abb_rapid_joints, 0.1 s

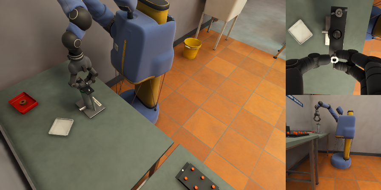R joints 142 -3 -103 100 -62 47 11, 532 266 1051, 0 -1 -100, -99 -15 0, 7, tips 0 -17 158, 15 13 159, -15 13 160. Torso joints 451. Base. Camera 689 933 1697, -42 -50 -76, -79 61 4
MoveAbsJ [141.5,-3.3,-103.3,100.1,-62.4,47.4,10.7], vmax, fine, tool0;
g_MoveTo 7.4;
Set_thumb [0.0,-16.8,158.2];
Set_index [15.2,13.2,159.4];
Set_middle [-15.2,12.9,159.9];
Set_torso [451.1];
Set_base [0.0,0.0,0.0];

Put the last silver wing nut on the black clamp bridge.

MoveAbsJ [139.6,-3.6,-102.9,101.5,-61.7,45.1,12.5], vmax, fine, tool0;
g_MoveTo 0.0;
Set_thumb [0.0,-12.6,156.6];
Set_index [15.2,10.4,158.3];
Set_middle [-15.2,9.0,158.1];
Set_base [-0.1,0.1,0.0];
